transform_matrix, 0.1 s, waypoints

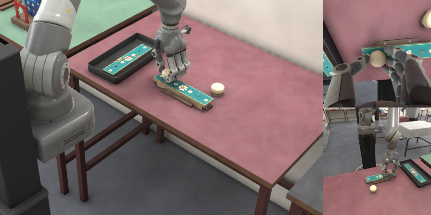R 640 87 869, 0 0 -100, -9 -100 0, 43, tips 0 -32 176, 30 26 177, 0 34 179, -30 26 177. Base. Camera -556 -960 1988, 58 52 -63, 69 -73 3
matrix: 0.995 -0.095 0.000 0.640 -0.095 -0.995 -0.001 0.087 0.000 0.001 -1.000 0.869; gripper: 0.043; thumb: 0.000 -0.032 0.176; index: 0.030 0.026 0.177; middle: 0.000 0.034 0.179; ring: -0.030 0.026 0.177
base: 0.000 0.000 0.000

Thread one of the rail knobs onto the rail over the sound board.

matrix: 0.522 -0.853 0.000 0.642 -0.853 -0.522 0.001 0.086 -0.001 -0.001 -1.000 0.868; gripper: 0.027; thumb: 0.000 -0.027 0.175; middle: 0.000 0.025 0.176
